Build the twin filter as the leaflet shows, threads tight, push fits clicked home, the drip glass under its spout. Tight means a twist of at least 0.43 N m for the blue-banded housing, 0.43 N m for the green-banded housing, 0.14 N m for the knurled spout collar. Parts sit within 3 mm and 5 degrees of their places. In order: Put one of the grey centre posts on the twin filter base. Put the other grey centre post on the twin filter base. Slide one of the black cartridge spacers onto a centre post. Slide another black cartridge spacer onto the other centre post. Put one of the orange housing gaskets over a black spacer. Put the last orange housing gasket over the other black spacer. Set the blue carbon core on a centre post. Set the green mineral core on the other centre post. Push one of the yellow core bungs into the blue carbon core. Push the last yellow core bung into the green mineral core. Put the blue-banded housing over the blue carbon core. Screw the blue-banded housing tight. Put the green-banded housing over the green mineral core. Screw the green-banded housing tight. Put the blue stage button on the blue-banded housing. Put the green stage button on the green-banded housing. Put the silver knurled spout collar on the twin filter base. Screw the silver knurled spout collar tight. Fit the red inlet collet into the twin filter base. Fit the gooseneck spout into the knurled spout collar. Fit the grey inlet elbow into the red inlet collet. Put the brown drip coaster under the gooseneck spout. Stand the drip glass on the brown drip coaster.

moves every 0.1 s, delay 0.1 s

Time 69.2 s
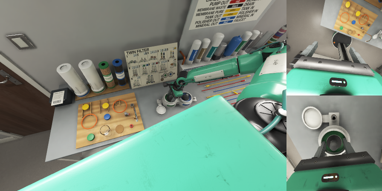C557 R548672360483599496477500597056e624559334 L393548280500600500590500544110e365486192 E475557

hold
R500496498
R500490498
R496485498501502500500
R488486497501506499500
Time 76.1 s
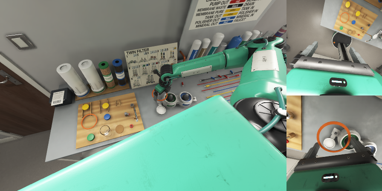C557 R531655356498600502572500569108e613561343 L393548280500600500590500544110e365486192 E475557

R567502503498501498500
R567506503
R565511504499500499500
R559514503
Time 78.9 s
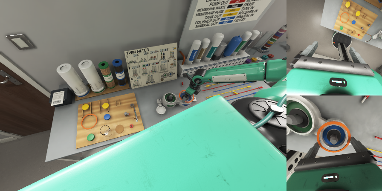C557 R579667360500600500573500569108e639555315 L393549281500600500590500544110e364486192 E475557

R500504500
R500505499
R500506499
R500507499
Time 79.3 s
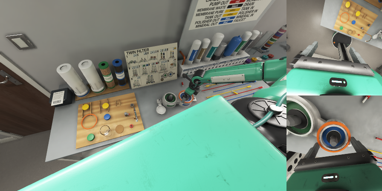C557 R579670360500600499573500569108e638555316 L393549281500600500590500544110e364486192 E475557

R500508499
R499509499
R500510500
R500510500
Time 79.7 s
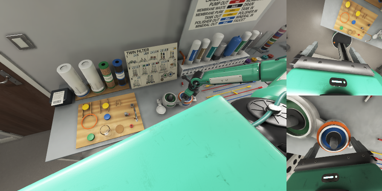C557 R579673361501600500573500569108e637557318 L393549281500600500590500544110e364486192 E475557

R500508499
R500507499500500500500
R500504499
R500501499
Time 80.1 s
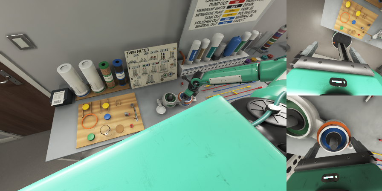C557 R579673361500600500573501569108e636557320 L392549281500600500590500544110e365486193 E475557

hold
hold
hold
hold
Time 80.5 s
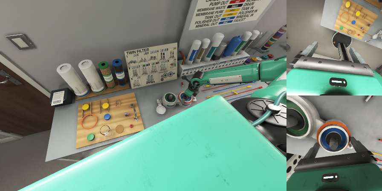C557 R579673361500600499573501569108e637557319 L393549281500600500590500544110e364486192 E475557

R499500499500500500510
hold
R500500499
R503500496
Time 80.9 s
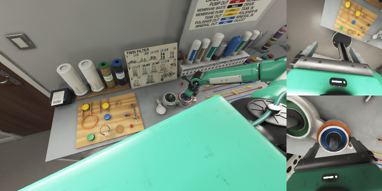C557 R579673361500600499573501569110e636557318 L393549281500600500590500544110e364486192 E475557

R505499493
R505493493
R501484497
R489472501
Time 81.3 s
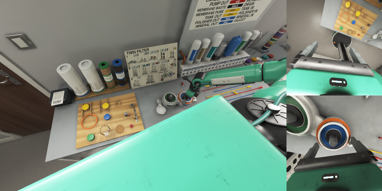C557 R581672359500600499573501569110e638556316 L393548280500600500590500544110e364486192 E475557

R475466503500501500500
R457471504501504500500
R441480505501506500500e479506533
R432488505501507500500e468509544
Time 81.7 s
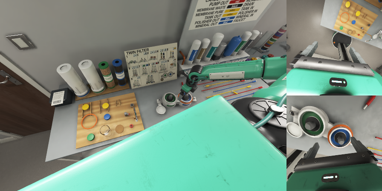C557 R568660361499600500575501566110e637555317 L393548281500600500590500544110e364486192 E475557

R431493504501507501500e462509546
R431498498501507501500e457512545
R431500495501508501500e453514543
R432502491502508501500e451516539
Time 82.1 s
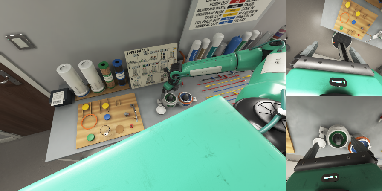C557 R543658361499600501581500559110e622559335 L393549280500600500590500544110e365486192 E475557

R433504489502508501500e447517536
R433505487502509501500e443517533
R433506485501509501500
R434506481501508501500
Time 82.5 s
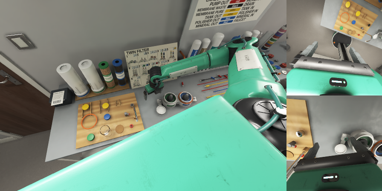C557 R511659356499600503588500547110e600566351 L393548280500600500590500544110e365486192 E475557

R436506478502508501500
R438505474502508501500e437520513
R439504469502508501500e436518509
R442502464502508501500e437518504
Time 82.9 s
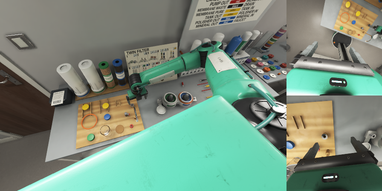C557 R484662346499600505593500536110e575575358 L393549280500600500590500544110e365486191 E475557

R446500459501507501500e440517500
R454498458501506501500
R462496460501505501500
R474497469501504501500
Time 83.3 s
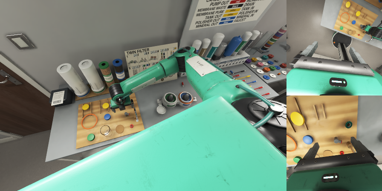C557 R462662330499600507596500527110e550582359 L393549280500600500590500544110e365486191 E475557

R485498480
R495499491500501500500
R500499497
hold
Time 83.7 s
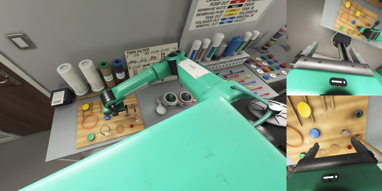C557 R456662322499600507597499524110e540585357 L393549280500600500590500544110e365486192 E475557

hold
hold
hold
hold
R503500500
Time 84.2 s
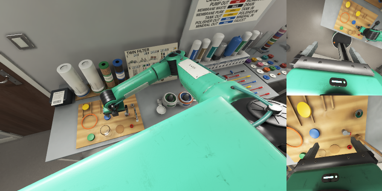C557 R456662322499600507597499524110e540585357 L393549280500600500590500544110e365486192 E475557

hold
hold
hold
hold
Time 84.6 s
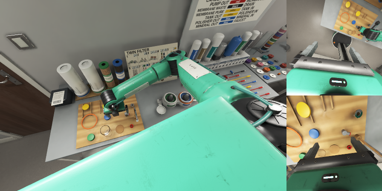C557 R457662322499600507597500524110e540585357 L393549280500600500590500544110e365486192 E475557

B501503500
B502512500
B504525500
B506538499
B508549499
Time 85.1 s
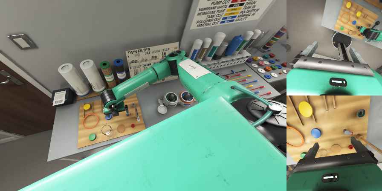C557 R456662322498600507597500524110e538585356 L392548280500600500590500544110e363486191 E475557

B509557499
B510560500
B510560500
B509556499
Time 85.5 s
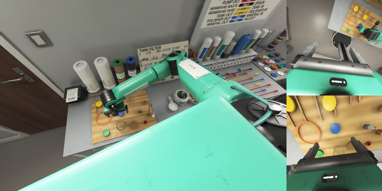C557 R457662322499600507597499524110e541585357 L393549280500600500590500544110e366486192 E475557

B508550499
R503499500 B507541500
B505530500
B503516500
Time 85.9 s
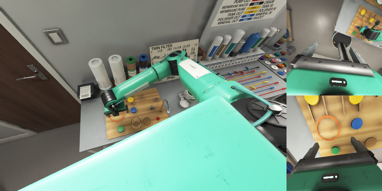C557 R457662323499600507597499524110e542585357 L393549280500600500590499544110e367486192 E475557

hold
hold
hold
hold
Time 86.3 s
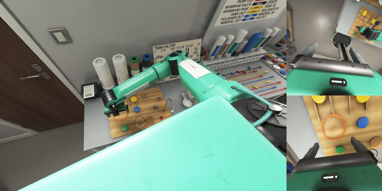C557 R457662323499600507597500524110e541585357 L394548281500600500590500544110e366486192 E475557

hold
hold
hold
hold
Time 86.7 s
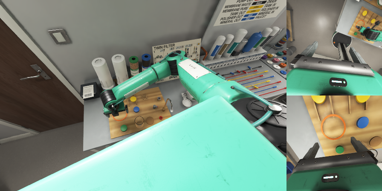C557 R456662322499600507597499524110e540585357 L393549280500600500590500544110e365486192 E475557

hold
R502502500
R501506500
R501511499
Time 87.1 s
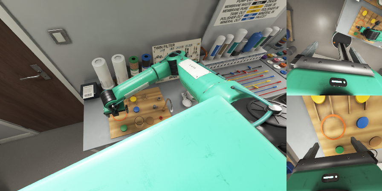C557 R456662322499600507597500524110e540585357 L393548280500600500590500544110e365486192 E475557

R502515500
R502514502
R502511504
R501507503
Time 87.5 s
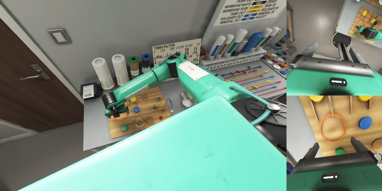C557 R457668323499600507597499524110e540588356 L393549280500600500590500544110e365486192 E475557

R502505502
R501502501 L501499499
hold
hold
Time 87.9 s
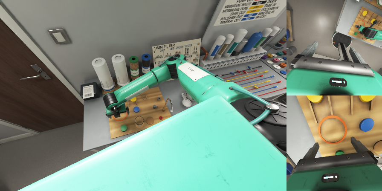C557 R457670324499600507597500524110e541589355 L393549280500600500590500544110e365486192 E475557

hold
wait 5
R501504502
R500510503
R501517501
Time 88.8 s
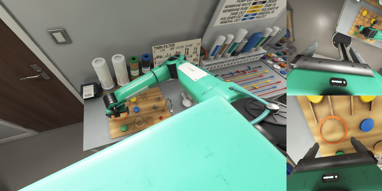C557 R457671325499600507597500524110e541590355 L393549280500600500590500544110e365486192 E475557

R501521499
R501517500
R500510503
R499503507
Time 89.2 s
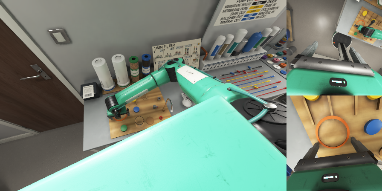C557 R456678325499600507597499524110e540594353 L393549280500600500590500544110e365486192 E475557

R499501510
hold
R501499502500501501492
R501499500
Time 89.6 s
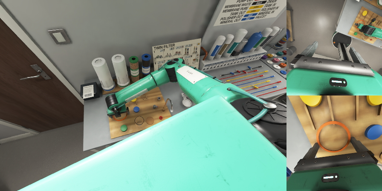C557 R456680328499600507597500524110e540594353 L393549280500600500590500544110e365486192 E475557

R501499500500500500500
hold
R501498499500500500492
R501492499
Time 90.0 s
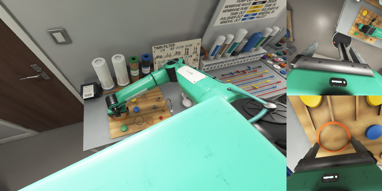C557 R455680328498600507597500523108e540594353 L393549280500600500590500544110e365486192 E475557

R503484500e502490505
R513475504500501500500e512483509
R527470508499502500500e527480511
R544473512499503500500e545480511
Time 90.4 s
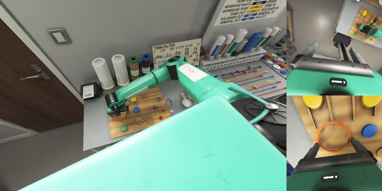C557 R457674329498600507597500523108e543590355 L393549280500600500590500544110e365486192 E475557

R557480517499503500500e557480508
R563486520499504500500
R564489521499504499500
R563491521499504499500
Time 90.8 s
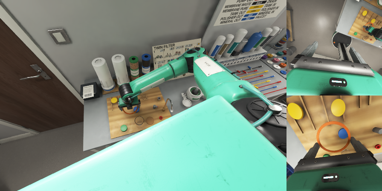C557 R478665336498600506598501518108e565581358 L393548280500600500590500544110e365486191 E475557

R561491522499504499500e562478489
R561492523499505500500e560478484
R562492524499505500500e559479479
R563493523499505499500e557480475
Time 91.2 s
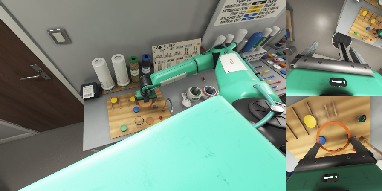C557 R504662346499600504599501512108e592573353 L393548280500600500590500544110e365486191 E475557

R563493521499504499500e552480472
R563494519499504500500e548480469
R563495518499505500500
R563495517499505500500
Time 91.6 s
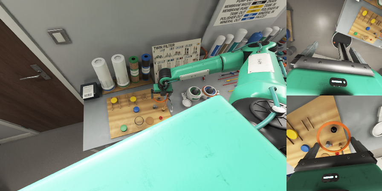C557 R530659355499600503600501505108e615564341 L393548280500600500590500544110e365486192 E475557

R564496516499505499500
R565497515499505499500
R564498515499504500500
R564499514499504500500
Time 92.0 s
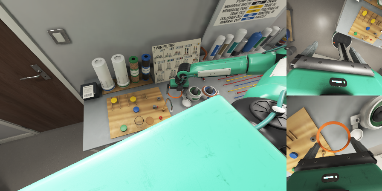C557 R554658362500600502600500499108e631558326 L393548280500600500590500544110e364486192 E475557

R564500514500504500500
R562503513500504499500
R557506512499504499500
R544509509
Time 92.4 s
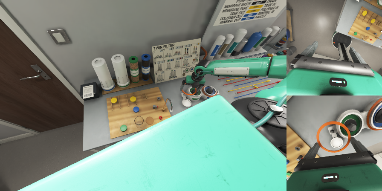C557 R584658370500600501600501492108e640553313 L392548280500600500590500544110e364486192 E475557

R530511506500502500500
R517512502
R509510501
R503509500
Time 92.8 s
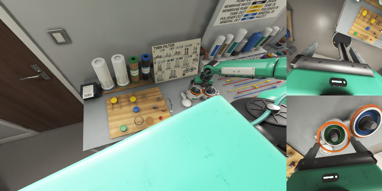C557 R598663373500600500599500489108e641553310 L392548281500600500590500544110e364486192 E475557

R500508499
R499505498
R500502499
R500500499
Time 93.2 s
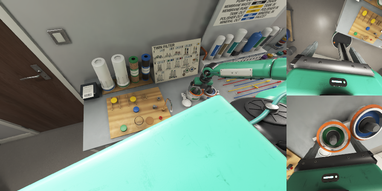C557 R599667373500600500599500489108e640554312 L392548281500600500590500544110e364486192 E475557

hold
hold
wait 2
R498498498
hold
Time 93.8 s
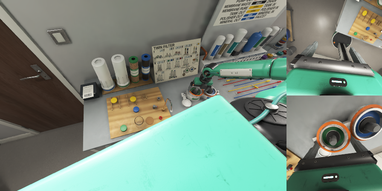C557 R599667373500600500599500489108e640554312 L392548281500600500590500544110e364486192 E475557

hold
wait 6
R499501499
R499503498
R499505498
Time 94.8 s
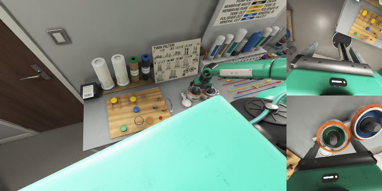C557 R598668373500600500599500489108e640554312 L392548281500600500590500544110e364486192 E475557

R499505499
R499506499
R500507499
R500507499
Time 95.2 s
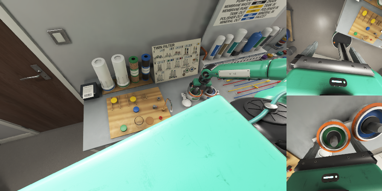C557 R598670373500600500599500489108e639555314 L392548281500600500590500544110e364486192 E475557

R500511498500500501500
R500514498
R500513499
R500508500
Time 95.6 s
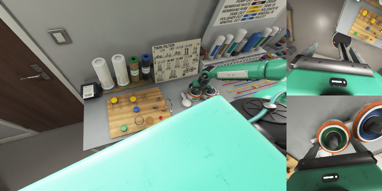C557 R599673373500600500599500489108e639556316 L392549281500600500590500544110e365486193 E475557

hold
R500504499500500500500
R500501499
hold
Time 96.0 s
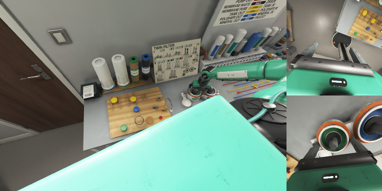C557 R599673374499600501599501489108e639556316 L392549281500600500590500544110e365486193 E475557

hold
hold
hold
R500501500500500500510
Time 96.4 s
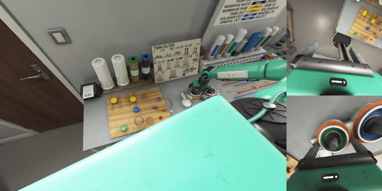C557 R598673373499600500599501489108e639556315 L392548281500600500590500544110e364486192 E475557

hold
R499501499
R499500495
R499499491
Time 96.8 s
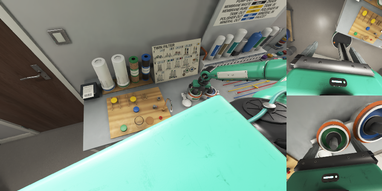C557 R598673373500600500599500488110e639556315 L392548281500600500590500544110e365486192 E475557

R499493492
R498485495
R492472503500502500500
R483464509500503500500
